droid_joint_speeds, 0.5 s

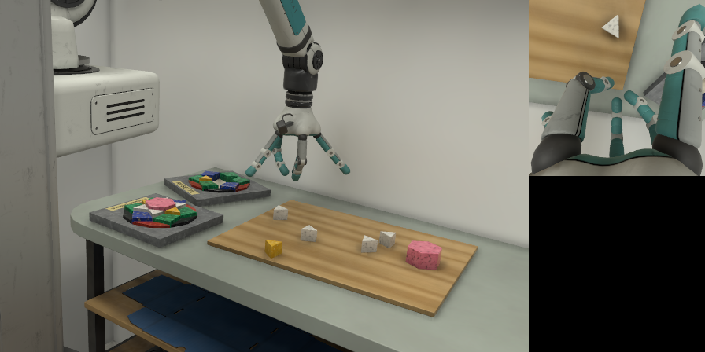R joints 11 57 78 1 44 -49, 682 -120 93, 1 0 -100, 80 60 1, 25, tips 0 -21 146, 107 -35 134, 12 16 146, -12 16 146, -112 -37 130. Torso joints 842. Base. Camera -445 -509 416, 89 36 -27, 39 -92 7

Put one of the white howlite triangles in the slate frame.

[0.36, -0.05, 0.11, 0.00, -0.04, -0.97, 0.83, 0.000, 0.000, 0.000, 0.005, -0.001, -0.005, 0.000, 0.000, 0.000, 0.000, 0.000, 0.000, 0.000, 0.000, 0.000, 0.000, 0.000, 0.000, 0.000]
